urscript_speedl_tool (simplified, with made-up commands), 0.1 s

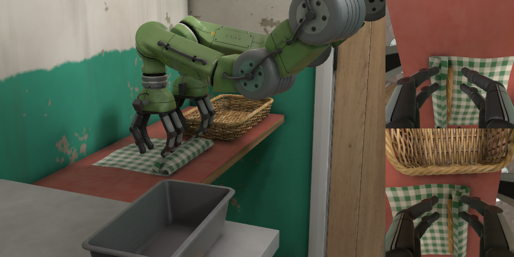R -11 399 1414, 1 100 2, 89 0 -45, 42, tips 18 -29 147, 18 29 147, -18 29 146, -18 -29 146. L -93 398 1249, 0 100 0, -89 0 45, 42, tips 18 29 146, 18 -28 147, -18 -29 146, -18 29 146. Base. Camera 452, -1 27 96, 100 2 0

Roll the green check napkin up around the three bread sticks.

right: speedl(in_tool([-0.006, 0.002, 0.002, 0.00, 0.00, 0.00]), a=5)
right: rq_move(171)
right: set_thumb([0.000, 0.000, 0.000])
right: set_index([0.000, 0.000, 0.000])
right: set_middle([0.000, 0.000, 0.000])
right: set_ring([0.000, 0.000, 0.000])
left: speedl(in_tool([-0.008, 0.001, 0.000, 0.00, 0.00, 0.00]), a=5)
left: rq_move(171)
left: set_thumb([0.000, 0.000, 0.000])
left: set_index([0.000, 0.000, 0.000])
left: set_middle([0.000, 0.000, 0.000])
left: set_ring([0.000, 0.000, 0.000])
set_base([0.000, 0.000, 0.00])
